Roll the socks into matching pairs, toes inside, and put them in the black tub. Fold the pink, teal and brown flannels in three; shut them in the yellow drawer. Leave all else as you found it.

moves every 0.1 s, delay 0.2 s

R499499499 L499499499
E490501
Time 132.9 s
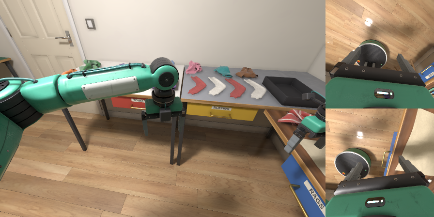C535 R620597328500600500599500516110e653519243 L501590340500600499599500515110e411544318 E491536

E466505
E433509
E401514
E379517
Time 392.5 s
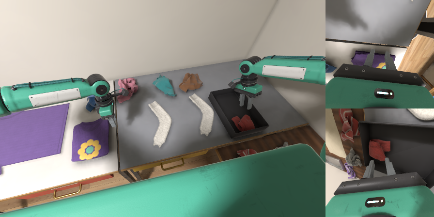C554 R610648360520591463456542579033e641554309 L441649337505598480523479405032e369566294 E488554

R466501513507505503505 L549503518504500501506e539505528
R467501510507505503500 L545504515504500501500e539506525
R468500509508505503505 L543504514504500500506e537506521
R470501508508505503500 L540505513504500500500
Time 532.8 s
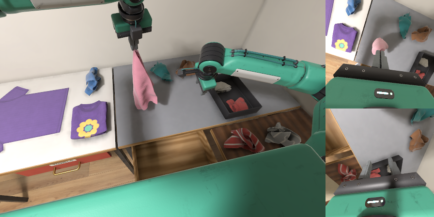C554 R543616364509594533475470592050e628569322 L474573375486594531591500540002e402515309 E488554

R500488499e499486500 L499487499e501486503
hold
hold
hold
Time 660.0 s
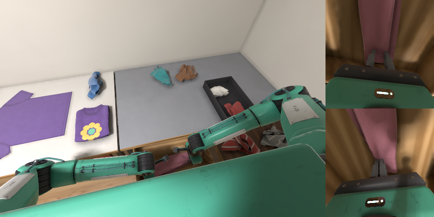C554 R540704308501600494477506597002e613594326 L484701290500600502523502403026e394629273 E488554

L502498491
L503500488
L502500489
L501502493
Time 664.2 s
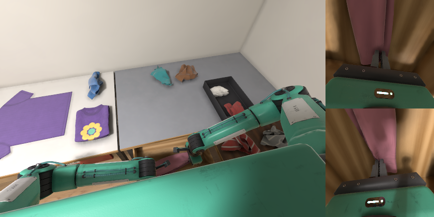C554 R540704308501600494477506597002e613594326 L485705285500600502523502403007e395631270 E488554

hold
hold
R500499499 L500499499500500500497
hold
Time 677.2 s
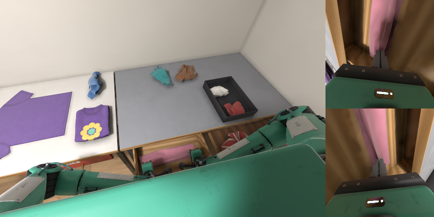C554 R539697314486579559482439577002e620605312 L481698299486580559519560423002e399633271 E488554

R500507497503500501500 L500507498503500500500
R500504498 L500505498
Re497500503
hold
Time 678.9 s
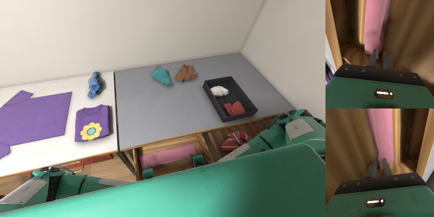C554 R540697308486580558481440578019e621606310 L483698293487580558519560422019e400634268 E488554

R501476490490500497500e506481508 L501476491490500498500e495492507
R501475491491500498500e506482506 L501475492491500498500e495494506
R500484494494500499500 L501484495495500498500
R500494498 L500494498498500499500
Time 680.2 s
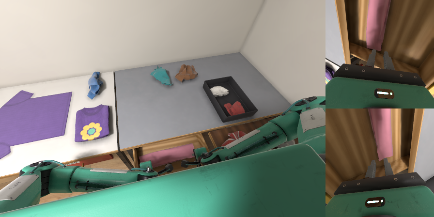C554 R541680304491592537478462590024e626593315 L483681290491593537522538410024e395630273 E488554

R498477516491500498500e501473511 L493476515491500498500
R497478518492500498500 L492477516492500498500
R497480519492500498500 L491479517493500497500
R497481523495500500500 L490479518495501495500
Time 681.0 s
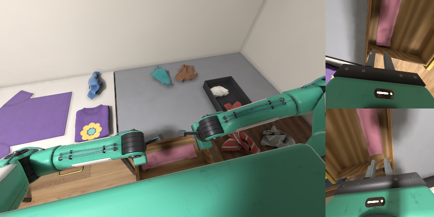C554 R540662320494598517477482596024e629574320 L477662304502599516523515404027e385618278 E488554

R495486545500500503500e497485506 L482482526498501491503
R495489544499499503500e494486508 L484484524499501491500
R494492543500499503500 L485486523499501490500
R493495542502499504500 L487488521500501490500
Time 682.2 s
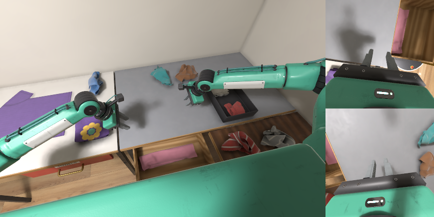C554 R533654375473594522476471593024e625565326 L459644334546587514524503403040e363603266 E488554

R492501540504498507500 L490492517502500489505
R492501540504498507500 L491493517502500489500
R491503540504498507500e481510511 L493493516503500488500
R491503541505498507500e478513512 L493494515503501488500
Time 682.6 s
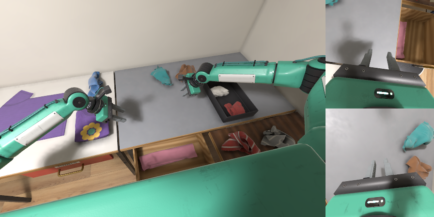C554 R529654393464589526477464590024e620568329 L455640342561578517524502403045e361603263 E488554

R490504541505498506500e476517511 L493495515502501489505
R490505541504498506500e474520510 L494496515502500488500
R491506537503498506500e473522509 L495497513502500489500
R494504523503499504500 L496498508501500493500
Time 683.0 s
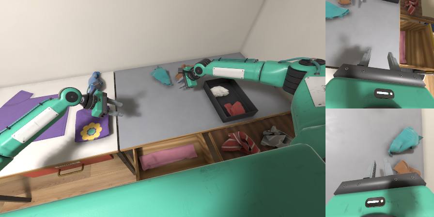C554 R526656409455584529478458588024e612573334 L452638349572567518524501403050e362606261 E488554

R498501507502500502500
hold
hold
hold
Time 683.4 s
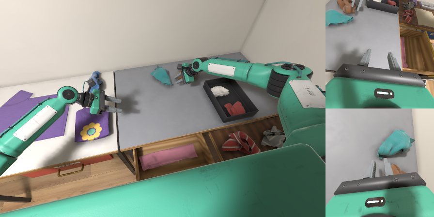C554 R523659422449580532479452585024e605579335 L450637354580557519524500403050e364608260 E488554

hold
hold
L501499500
hold
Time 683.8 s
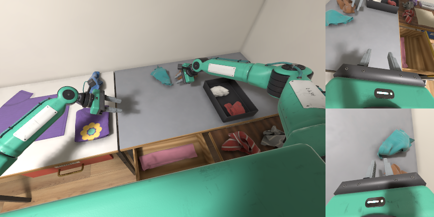C554 R523658422449580532479452585024e605579336 L450637354580557519524500403050e364608260 E488554

hold
hold
R499502501501496499500
R498505503502491497497
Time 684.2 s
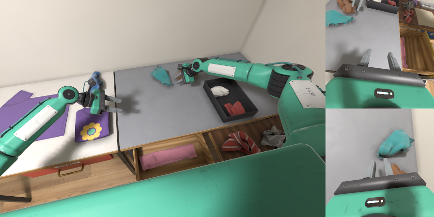C554 R523658422449580532479452585024e605579336 L451637354580557519524500403050e364608260 E488554

R497507503503489497500
R497508503503489497500
R498508503503489497500
R497507503503489497500
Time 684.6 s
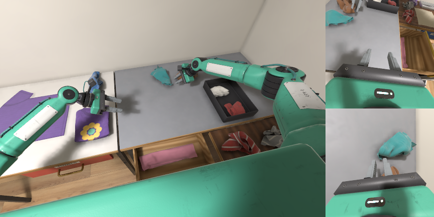C554 R522661423448581528467451580021e602582336 L451637354580557519524500403050e364608260 E488554

R498507503503489497500
R497507503503489497497
R498507504503489496500
R498507503503490497500
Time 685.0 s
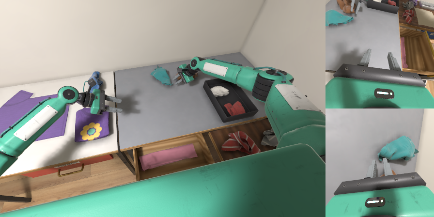C554 R521665425447582522452449571020e596586337 L451637354580557519524500403050e364608260 E488554

R499504501502494498500
R500501499501498499500
hold
hold
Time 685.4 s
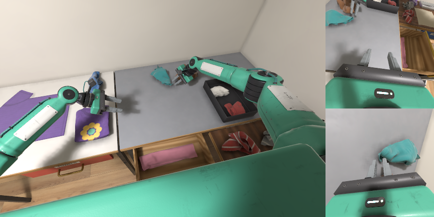C554 R520668427448583519442449564018e590588338 L451637354580557519524500403050e364608260 E488554

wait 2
R499501500
R499503502
R498505502
R498504501
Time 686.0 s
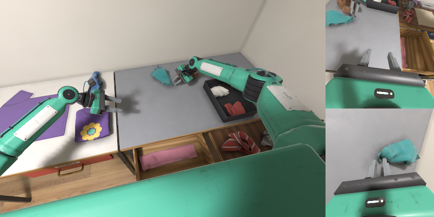C554 R520668427448583519442449563018e589589339 L451637354580557519524500403050e364608260 E488554

R498504501
R497504500
R497505500
R498504500500500500496
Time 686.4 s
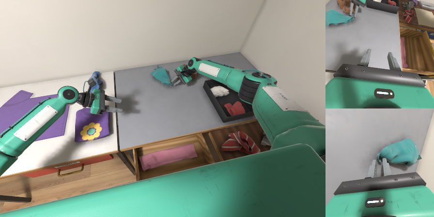C554 R519671428448583519442449564018e586590339 L451637354580557519524500403050e364608260 E488554

R498502499
R498500499500500500496
hold
R500499499
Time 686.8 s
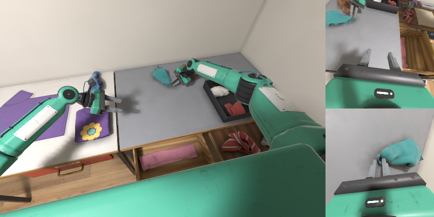C554 R518673428448583519442449564010e583592339 L451637354580557519524500403050e364608260 E488554

R500500499
hold
hold
R500499499501500500497
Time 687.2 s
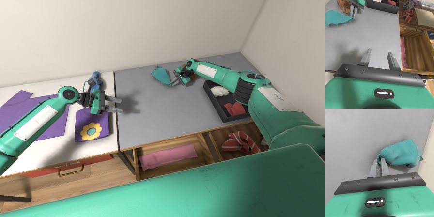C554 R517673429448583519442449564010e583592339 L451637354580557519524500403050e364608260 E488554

hold
R500499498500500500497
hold
R501498499
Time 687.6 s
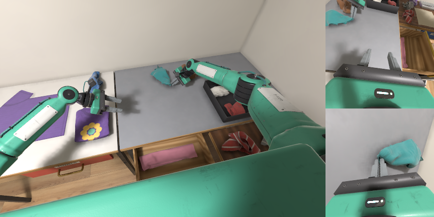C554 R517673429448583519442449563004e582592339 L451637354580557519524500403050e364608260 E488554

hold
hold
R500499498500500500504
hold
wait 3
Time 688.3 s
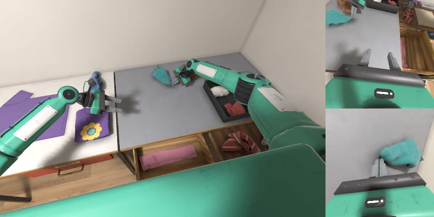C554 R517673429448583519442449563002e582592339 L451637354580557519524500403050e364608260 E488554

hold
hold
hold
R501498498
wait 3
R500489496498505501500e505491502
R500479493496510501500
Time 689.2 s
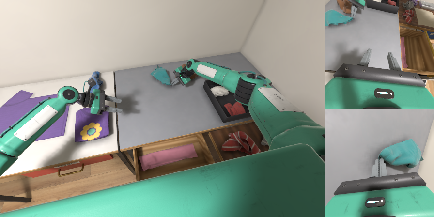C554 R518673429448583519442449563002e583592339 L451637354580557519524500403050e364608260 E488554

R500474491495512501500
R500475490495512502500
R500475490495513502500
R500475490494513502500 L500499499
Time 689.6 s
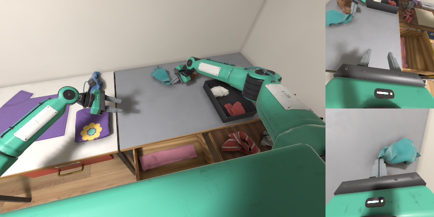C554 R517667426449584521450452572002e590586339 L451638354580557519524500403050e364608260 E488554

R500475489492513502500e510479503
R500475488489514502500e507479503
R501475487488515502500
R501475486488515502500
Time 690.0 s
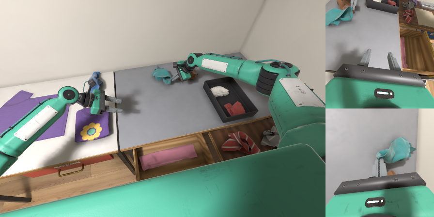C554 R517656423451584523467457584002e597578339 L451638354580557519524500403050e364608260 E488554

R501475485488515503500
R501475485487515503500
R501475485487516502500
R501475484488515502500
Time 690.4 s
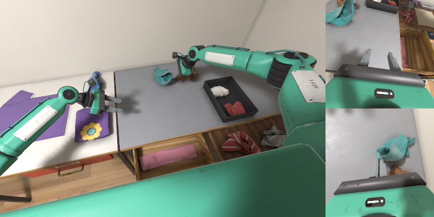C554 R517646417453586519489473596002e602570339 L451637354580557519524500403050e364608260 E488554

R501474484488515502500e506484499
R501474485488515503500e506484499
R501473485488515502500 Le500498503
R502473484488515502500
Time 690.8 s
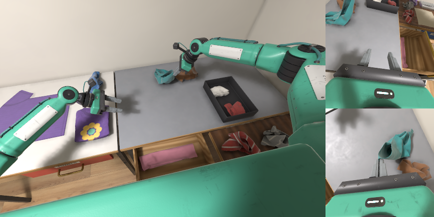C554 R518636411454588514512491599002e607563338 L451638354580557519524500403050e364608260 E488554

R501469484488515502500
R502470483488516501500
R502469483488516501500
R501470482488515501500
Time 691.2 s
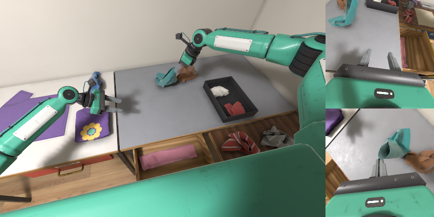C554 R518624405454588509535508593002e610556336 L451638354580557519524500403050e363608261 E488554

R502470483488515502500
R502470484488515502500
R502470484489515501500e506485495
R502472484489515501500e504483496
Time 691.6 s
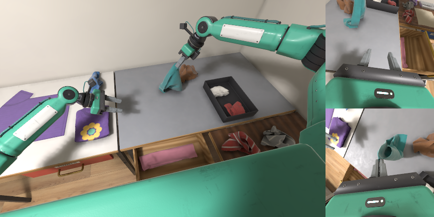C554 R519611398454589505555524580002e615550334 L451638354580557519524500403050e364608261 E488554

R501473484488515501500
R501475485488515501500
R502476487488515501500
R502476487488515501500
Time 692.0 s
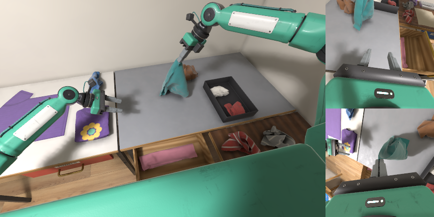C554 R520599392453588500571538560002e617543331 L451638354580557519524500403050e363608261 E488554

R502476486488515501500
R501476486488515501500
R502477487488515501500
R502478488488515501500e502489496
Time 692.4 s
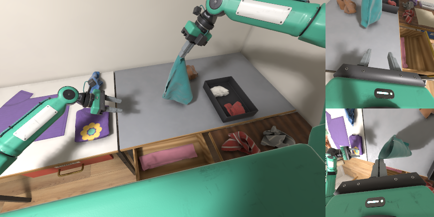C554 R521589387451587496581547535002e620539329 L450638354580557519524500403050e363608261 E488554

R502479488488515501500
R501480488488515501500
R501482489488515501500
R501484491488515501500
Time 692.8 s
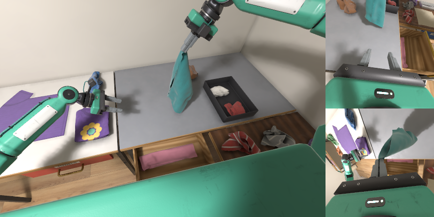C554 R521580382448585492585552507002e622535326 L451637354580557519524500403050e363608261 E488554

R501487492488515501500
R501489493488514500500
R500491494488514500500
R500492495488514500500e499493499
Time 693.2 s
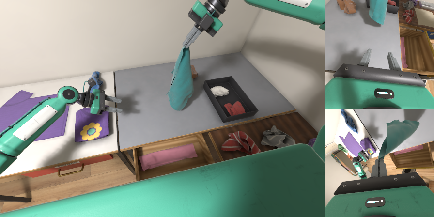C554 R522574379446583489583552482002e624533324 L450637354580557519524500403050e363608261 E488554

R500493495489514500500e499493499
R500493495489513499500
R500494495489513499500
R500493496489513499500
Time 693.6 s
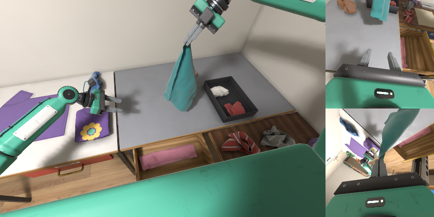C554 R522570377443581486575545453002e625530323 L450637354580557519524500403050e363608261 E488554

R500494496489514500500
R500495496489514500500
R500495495489514499500
R499495496490513499500
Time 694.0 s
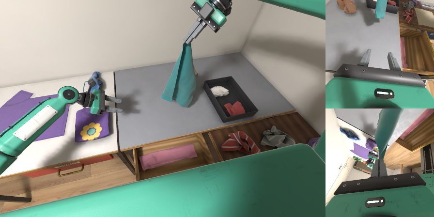C554 R522568375440579484564535432002e625529322 L450638354580557519524500403050e363608261 E488554

R499495497490513499500
R500496497489514499500
R500497497489514500500e500495498
R500497497489514500500
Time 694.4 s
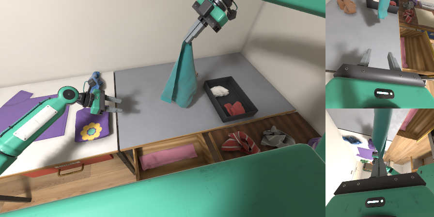C554 R522566374438577484549522416002e626528321 L450638354580557519524500403050e363608261 E488554

R500497498489513499500
R499498498490512499500
R499499499494508500500
hold
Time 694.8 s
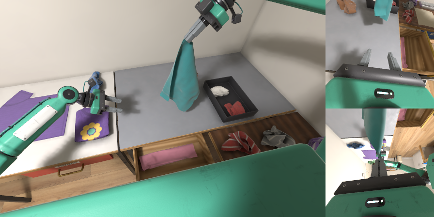C554 R522565374436575485532508406002e627527320 L450637354580557519524500403050e363608261 E488554

R500499498
hold
hold
hold
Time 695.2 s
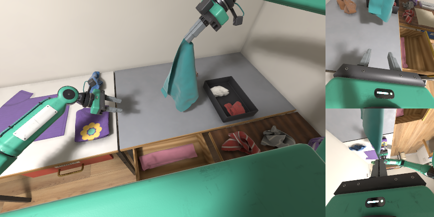C554 R522565374435574485524501403002e627527319 L450637354580557519524500403050e363608261 E488554

hold
hold
hold
hold
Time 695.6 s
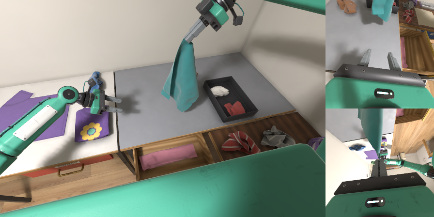C554 R522565374435574485524501403002e628526319 L450637354580557519524500403050e363608261 E488554

hold
hold
hold
hold
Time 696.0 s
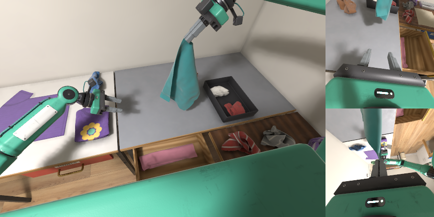C554 R522565374435574485524501403002e628526319 L450637354580557519524500403050e363608261 E488554

hold
hold
hold
hold
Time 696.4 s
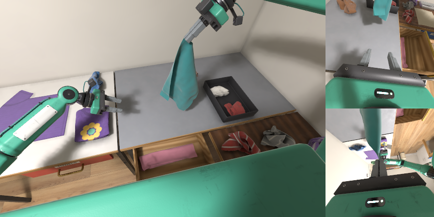C554 R522565374435574485524501403002e628526319 L450637354580557519524500403050e363608261 E488554

hold
hold
hold
hold
